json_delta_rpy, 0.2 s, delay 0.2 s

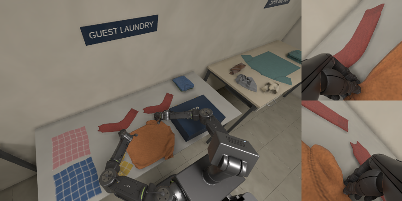R 628 -109 19, 1 0 -100, 99 13 1, 0, tips 13 36 105, 18 44 106, 3 40 106, -10 38 102, -23 39 92. L 612 210 19, 3 0 -100, -100 1 -3, 0, tips 14 -36 106, 19 -45 106, 3 -40 105, -11 -38 103, -23 -40 92. Base. Camera 86 314 1116, 54 -34 -77, -49 -87 5

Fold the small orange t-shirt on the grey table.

{"right": {"position": {"x": -11.3, "y": -0.3, "z": 14.8}, "rotation": {"roll": 0.6, "pitch": -3.5, "yaw": -0.4}}, "left": {"position": {"x": -8.8, "y": 0.5, "z": 11.0}, "rotation": {"roll": 0.1, "pitch": -3.5, "yaw": 0.0}}}
